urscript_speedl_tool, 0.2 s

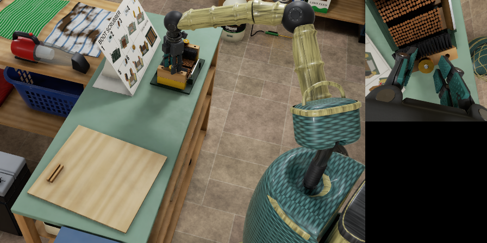R 27 1294 1478, 0 100 0, 58 0 -82, 44. Camera 1417, 4 75 66, 100 -5 0

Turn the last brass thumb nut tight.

speedl(in_tool([0.004, 0.013, -0.101, 0.06, -0.01, 0.00]), a=5)
rq_move(154)
